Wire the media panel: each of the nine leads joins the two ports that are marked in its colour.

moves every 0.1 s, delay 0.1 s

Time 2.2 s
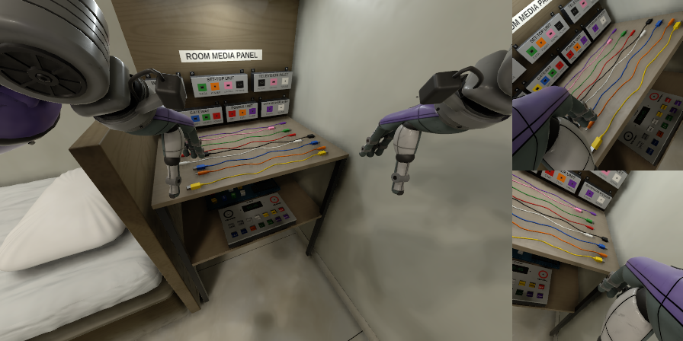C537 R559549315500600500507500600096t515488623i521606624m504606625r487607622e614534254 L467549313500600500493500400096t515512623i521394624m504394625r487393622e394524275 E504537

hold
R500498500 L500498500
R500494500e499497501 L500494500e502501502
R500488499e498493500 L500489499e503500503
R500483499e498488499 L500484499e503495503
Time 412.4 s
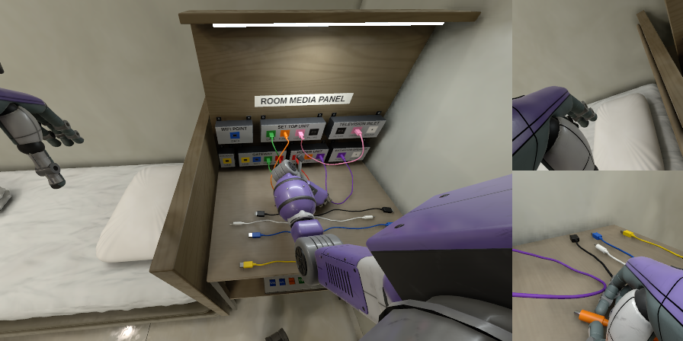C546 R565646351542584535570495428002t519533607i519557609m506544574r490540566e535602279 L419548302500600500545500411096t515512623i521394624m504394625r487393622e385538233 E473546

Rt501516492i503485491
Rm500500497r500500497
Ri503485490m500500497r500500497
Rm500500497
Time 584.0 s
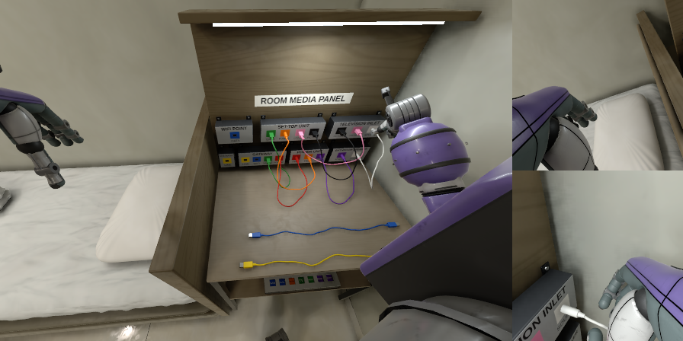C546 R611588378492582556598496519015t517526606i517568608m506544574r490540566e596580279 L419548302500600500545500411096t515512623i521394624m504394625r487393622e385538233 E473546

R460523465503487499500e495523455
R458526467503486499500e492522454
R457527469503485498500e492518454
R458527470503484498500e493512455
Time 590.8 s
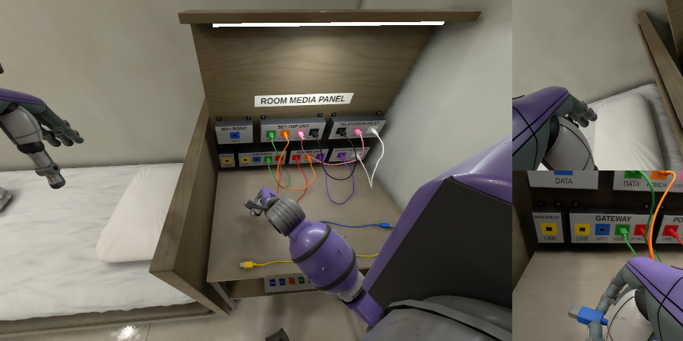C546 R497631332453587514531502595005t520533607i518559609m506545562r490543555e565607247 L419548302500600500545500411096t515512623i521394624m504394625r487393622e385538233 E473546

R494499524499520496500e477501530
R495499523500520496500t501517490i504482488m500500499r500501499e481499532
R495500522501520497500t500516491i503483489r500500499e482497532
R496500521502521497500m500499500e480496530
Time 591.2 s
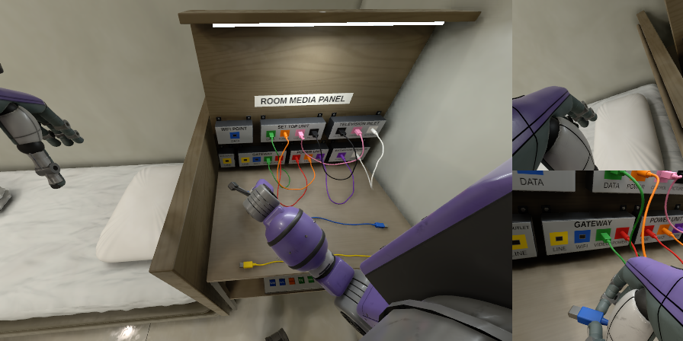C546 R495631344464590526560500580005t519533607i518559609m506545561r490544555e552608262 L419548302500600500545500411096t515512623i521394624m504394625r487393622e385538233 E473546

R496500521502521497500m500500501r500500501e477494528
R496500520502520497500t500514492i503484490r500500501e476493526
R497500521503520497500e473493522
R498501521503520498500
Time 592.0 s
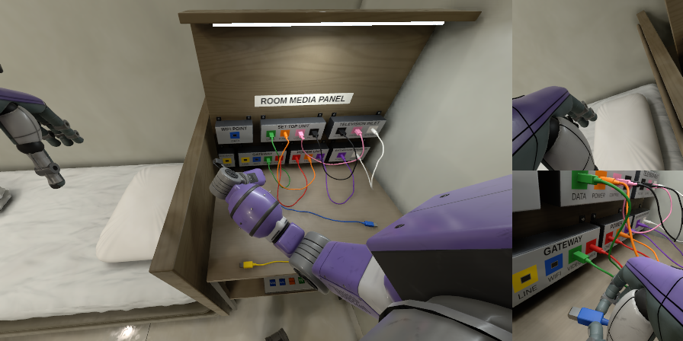C546 R495631361490588546592491537005t519533607i518559609m506545562r490544555e532602278 L419548302500600500545500411096t515512623i521394624m504394625r487393622e385538233 E473546

R513497526504520499500
R514497527505520499500
R512497527504516499500
R507498523502508500500t501517490i504482488
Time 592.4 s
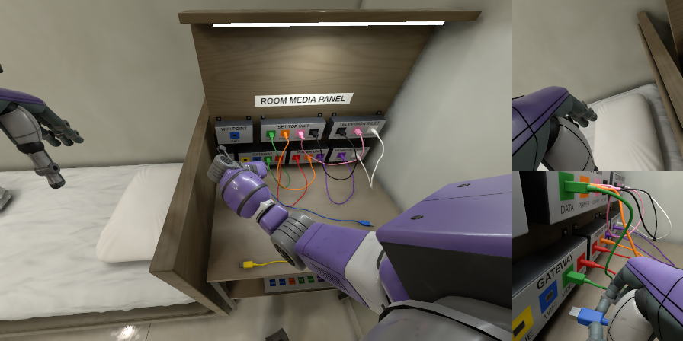C546 R500630372505585552599488509005t519533607i518559609m506545562r490544555e522595287 L419548302500600500545500411096t515512623i521394624m504394625r487393622e385538233 E473546

R503499515
R501500507t501514492i503484490
R500500501500500500500
R500500500i503484490
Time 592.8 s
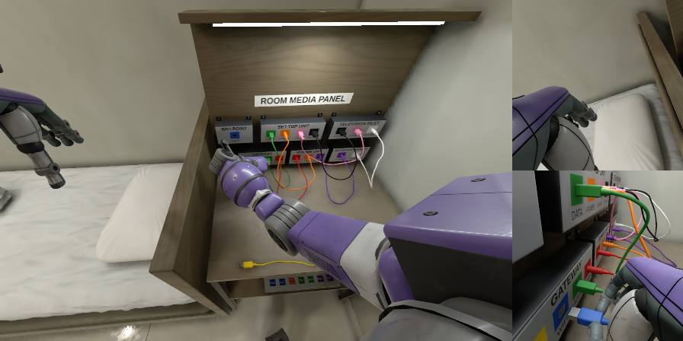C546 R502630378507585553599488505004t519533607i519559609m506545562r490544555e519590292 L419548302500600500545500411096t515512623i521394624m504394625r487393622e385538233 E473546

hold
hold
hold
R499499501500497499500
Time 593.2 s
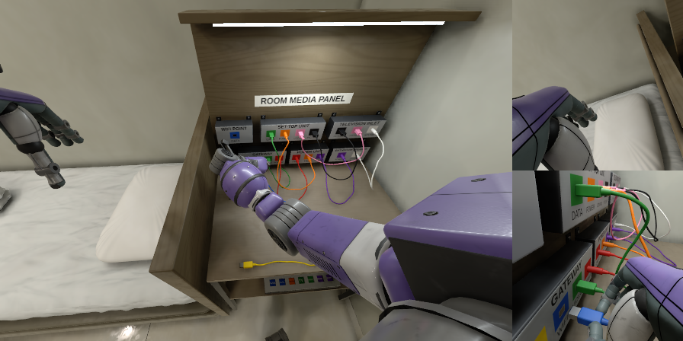C546 R502630378507585553599488505005t519532607i518559609m506545562r490544555e519590292 L419548302500600500545500411096t515512623i521394624m504394625r487393622e385538233 E473546

R498498503500495498500
R499498504
R500499504
hold
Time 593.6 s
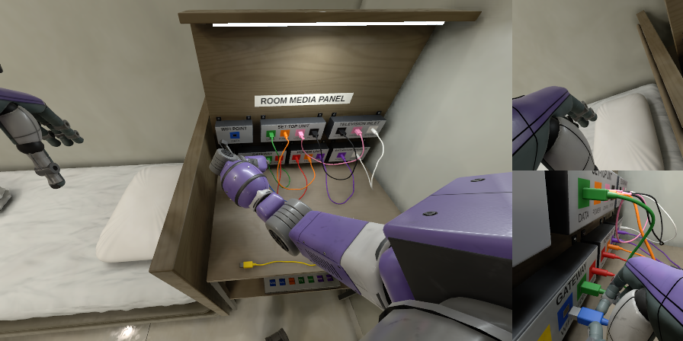C546 R501629379507584553599486509005t519532607i518559609m506545562r490544555e519590292 L419548302500600500545500411096t515512623i521394624m504394625r487393622e385538233 E473546

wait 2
R500500500
R500500501499499500500
R500500503
R500500504
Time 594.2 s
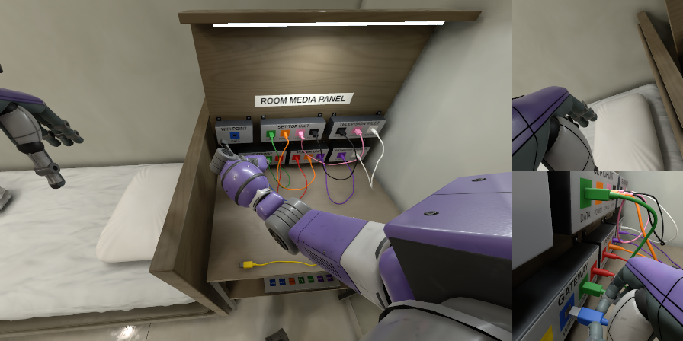C546 R501629379506585553599487510005t519532607i518559609m506545562r490544555e519590293 L419548302500600500545500411096t515512623i521394624m504394625r487393622e385538233 E473546

R500500504
R499500504
hold
R500500503t501517490i504482488
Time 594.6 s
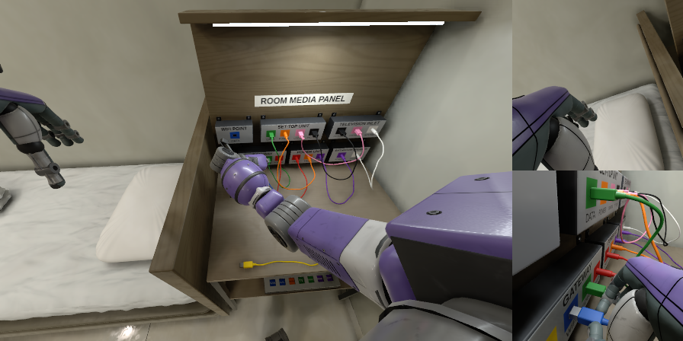C546 R501629381506585552599487510005t519532607i518559609m506545562r490544555e519589294 L419548302500600500545500411096t515512623i521394624m504394625r487393622e385538233 E473546

Rt502520488i505479485
Rt503523486i506477483
Rt503527482i506474479
R499500504t503529479i507472476
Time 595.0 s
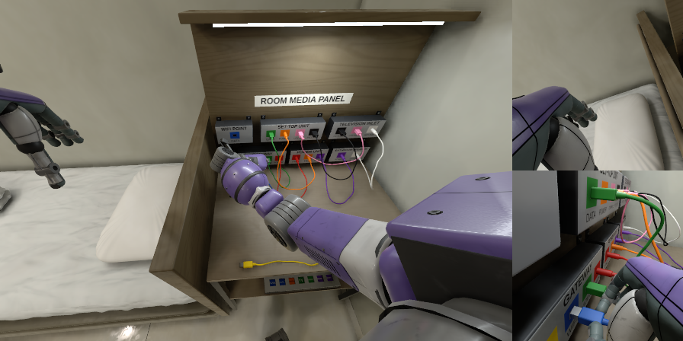C546 R501629381506585552599487510005t519533607i518559609m506545562r490544555e519589294 L419548302500600500545500411096t515512623i521394624m504394625r487393622e385538233 E473546

R499500505
R499499506
R498499508t504528480
R498499509
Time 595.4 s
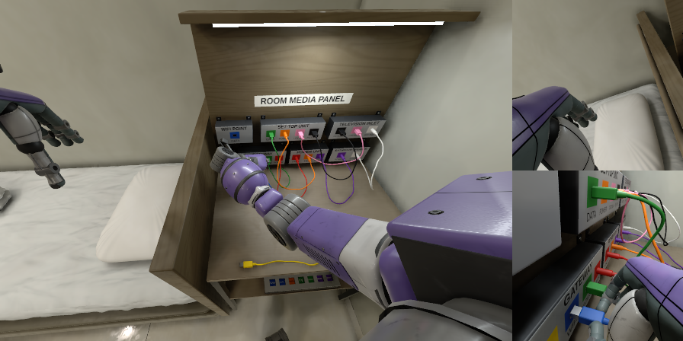C546 R501630381506585552599487510004t518533607i518560609m506545562r490544555e518588294 L419548302500600500545500411096t515512623i521394624m504394625r487393622e385538233 E473546

R498500508
R498499507
R498498507
hold
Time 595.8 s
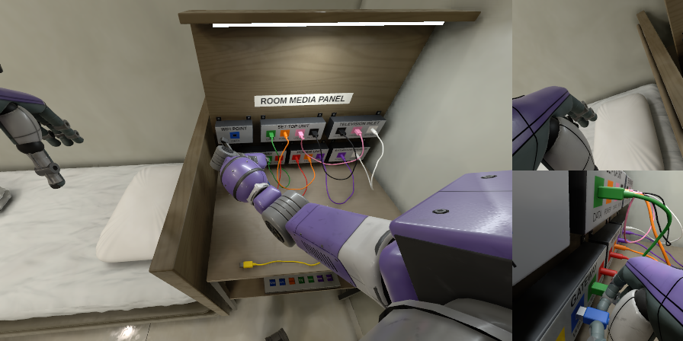C546 R500630383506585552599487510004t518534607i518560609m506545562r490544555e517587296 L419548302500600500545500411096t515512623i521394624m504394625r487393622e385538233 E473546

hold
R499499504
Rt503522487i505476483
R499500503t501508496i502491495
R500500501t500499500i500501500
hold
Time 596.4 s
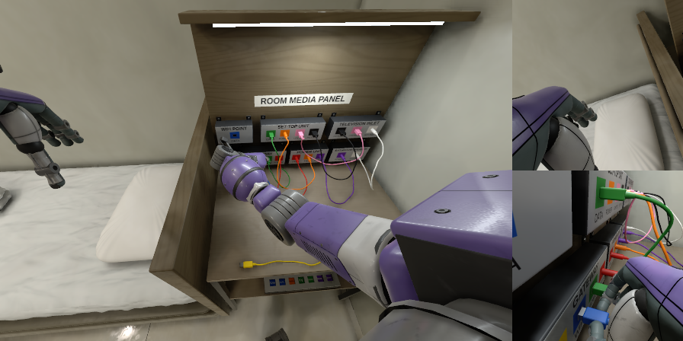C546 R500630383506585552599487510004t518533607i518560609m506545562r490544555e517586296 L419548302500600500545500411096t515512623i521394624m504394625r487393622e385538233 E473546

R500500500500500499500t500498500i499502500
Rt500497500i499502500
Rt500494501i499506499m500499502r500499502
Rt500496500m500499505r500499505
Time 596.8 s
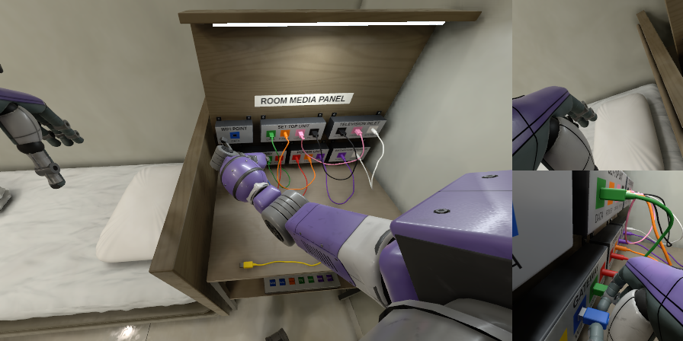C546 R501630383507585553599486510010t518530607i517563609m506545563r490543556e517587296 L419548302500600500545500411096t515512623i521394624m504394625r487393622e385538233 E473546

Rt500499500i500503499m500499506r500499505
Rt499501499i500500499m500500506r500499505
Rm500500506r500499505
Ri500499500m500499505r500499504
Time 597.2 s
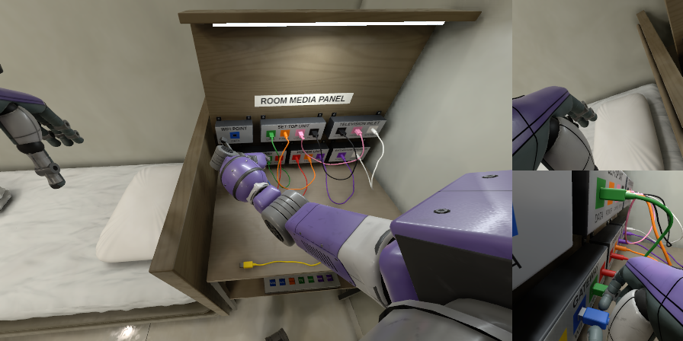C546 R501630383507585552598486510012t517528606i517566608m506544570r490542562e517586296 L419548302500600500545500411096t515512623i521394624m504394625r487393622e385538233 E473546

R500500499r500499503
R501501493m500500502r500499502
R502502486
R502502486
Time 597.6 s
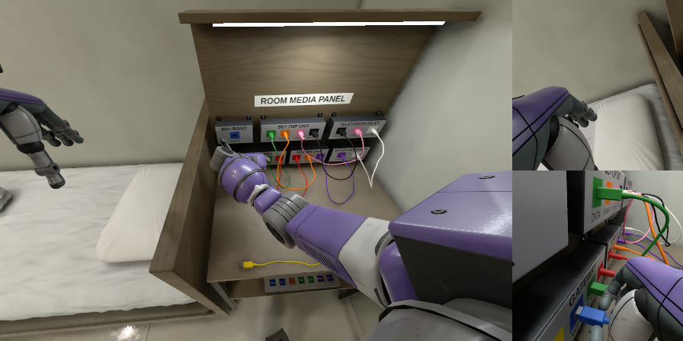C546 R501630380507585552599486510011t517529606i517566608m506544574r490540566e518589293 L419548302500600500545500411096t515512623i521394624m504394625r487393622e385538233 E473546

R501501490
hold
R500500498
R500500500
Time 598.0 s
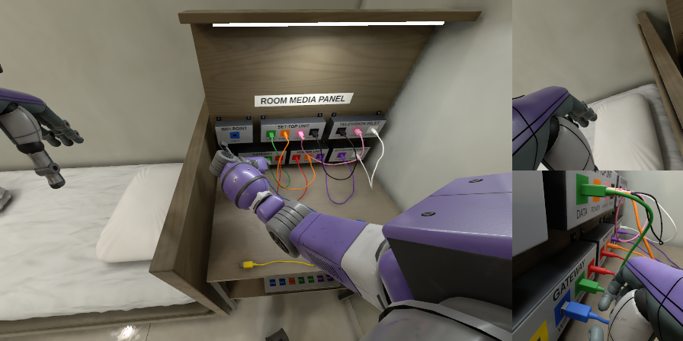C546 R501630378507585552599486510011t517529606i517566608m506544574r490540566e520591291 L419548302500600500545500411096t515512623i521394624m504394625r487393622e385538233 E473546

hold
Rt500502500i500497500
Rt500504500i501495500
Rt500504500i501495500
Rt500503500i501495500
Rt500502500i500495500
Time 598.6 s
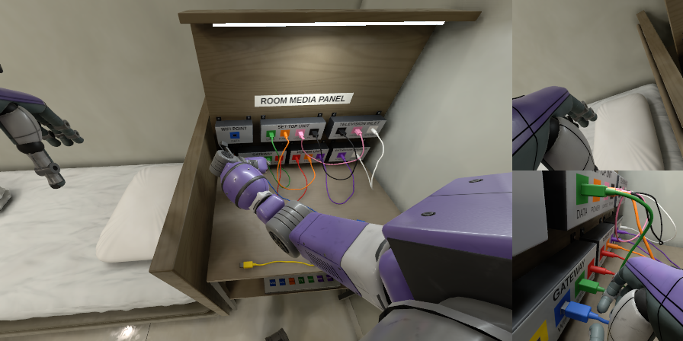C546 R501630378507585552599486510006t517532606i518562608m506544574r490540566e520591291 L419548302500600500545500411096t515512623i521394624m504394625r487393622e385538233 E473546

Rt500502500
Rt500502500
Rt500503500
Rt500500499i500498498
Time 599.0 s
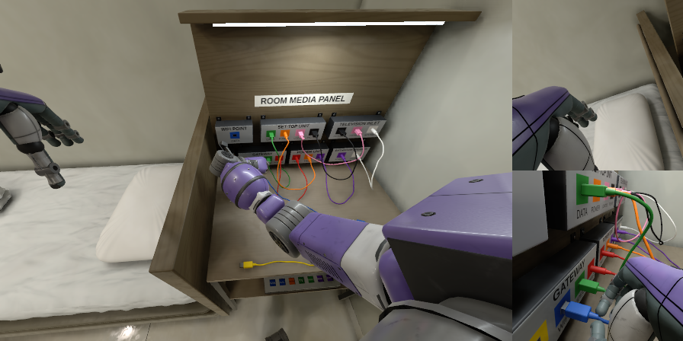C546 R501630378507585552599486510000t517536606i518557608m506544574r490540566e519591291 L419548302500600500545500411096t515512623i521394624m504394625r487393622e385538233 E473546

Rt501505497i501493496m500500498r500500498
Rt500499500i500499500m499500500r500500501
Rt501504498i501496498m500500499r500500499
Rm500500497r500500497
Rt500501501i500502501m500500501r500500501
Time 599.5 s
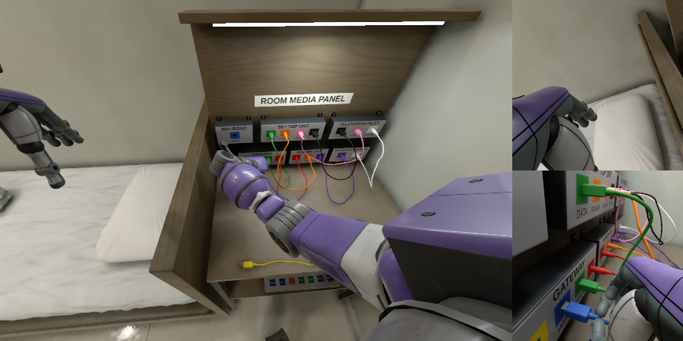C546 R501630378507585552599486510000t518536605i519555607m506544573r490540566e519591291 L419548302500600500545500411096t515512623i521394624m504394625r487393622e385538233 E473546

Ri499503502r500500502
R500500502i499504502m500500502
R499500505t500500501m500500501
R499499506i500501500
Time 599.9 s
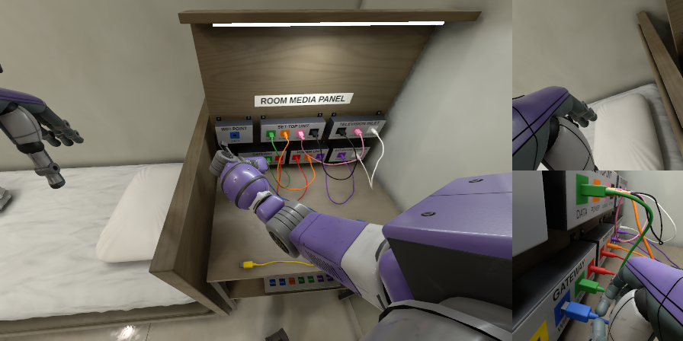C546 R501630378507585552598486510000t518537606i518558608m506544574r490540566e519590292 L419548302500600500545500411096t515512623i521394624m504394625r487393622e385538233 E473546

R499498505i500499499
R499498505
R498498506t501500500
R498498506i500498500
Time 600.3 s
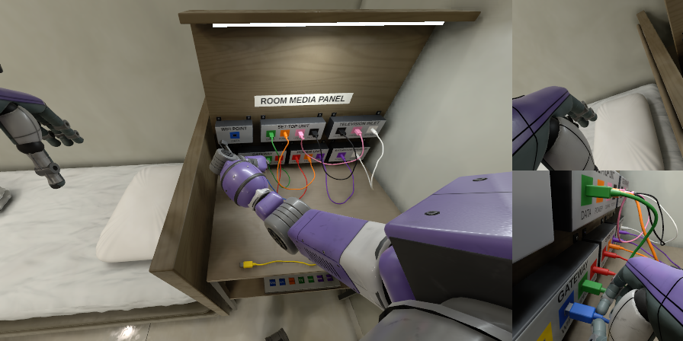C546 R501630379507585552599486510000t517537606i518558608m506544574r490540566e519590293 L419548302500600500545500411096t515512623i521394624m504394625r487393622e385538233 E473546

Ri500499500
Rt501503498i501496498m500500499r500500498
Rt501507497i501493497m500500497r500500497
R499499506t502508496i502492496
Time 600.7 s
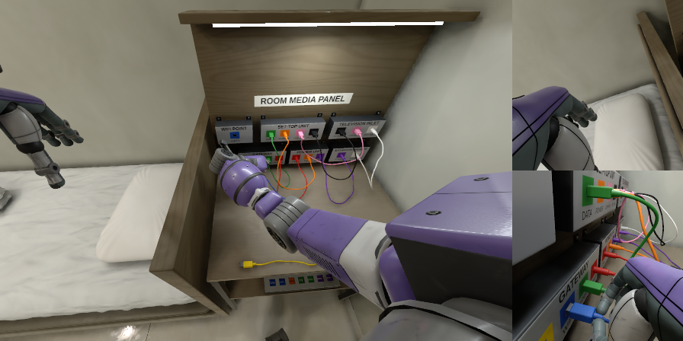C546 R501630380507585552599486510000t517538606i518558607m506544574r490540565e518589293 L419548302500600500545500411096t515512623i521394624m504394625r487393622e385538233 E473546

Rt502508496i502492496m500500497r500500497
R499499506t501506497i501493497m500500497r500500497
R499498508m500500497
R498498509t501505498i501494498m500500497r500500497
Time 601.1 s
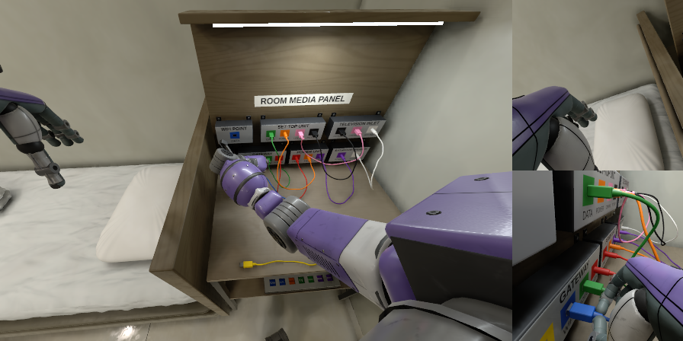C546 R501630380507585552599486510000t517540605i519556606m506544570r490540562e518589294 L419548302500600500545500411096t515512623i521394624m504394625r487393622e385538233 E473546

R498498509t501504498m500500497
R498497510i501495498m500500497r500501497
Rt501503499i500496499m500500497r500501497
Rt501503499m500500497
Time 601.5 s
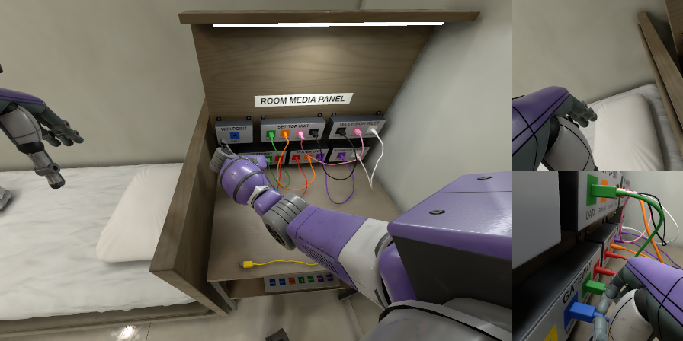C546 R501630381507585552599486509000t517539605i519556606m506544566r490541558e517588295 L419548302500600500545500411096t515512623i521394624m504394625r487393622e385538233 E473546

Rr500501498
Rm500501498
R499497509t501503499r500501499
R500498506t501500500i500499500m500500502r500500502
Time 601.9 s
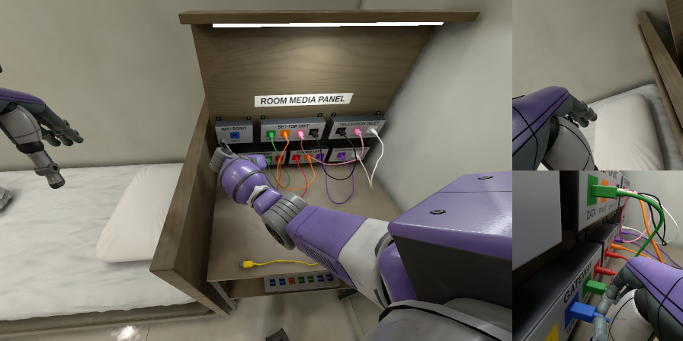C546 R501630381507585552599486509000t517539605i519556606m506544563r490542556e517588295 L419548302500600501545500411096t515512623i521394624m504394625r487393622e385538233 E473546

R500499503t501495501i500504501m500499507r500499505
R500500501t500492501i499507501r500499507
Rt500492502i499507502m500500505r500500507
R500500501t501493501i499506502r500499505
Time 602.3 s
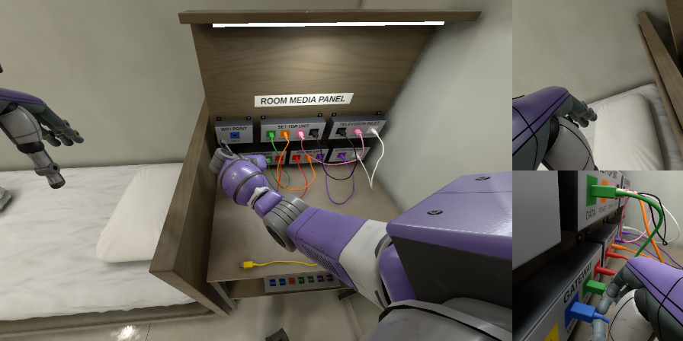C546 R501630380507585553599486510003t517534606i518560606m506543569r490541562e518589293 L419548302500600500545500411096t515512623i521394624m504394625r487393622e385538233 E473546

Rt500497501i499505502m500500502r500499503
R500497500t500500499i500501500m500500504
R499492499t500501500i500499500
R499490498e504501502
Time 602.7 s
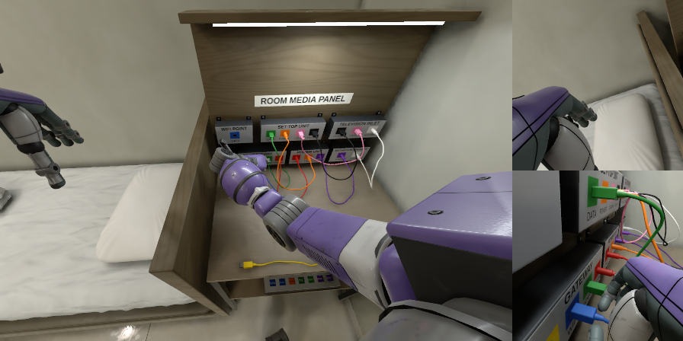C546 R501629381507585552599486510009t517530606i518565608m506543573r490540566e518589294 L419548302500600500545500411096t515512623i521394624m504394625r487393622e385538233 E473546

R500491498
R501494499
R501497499
hold
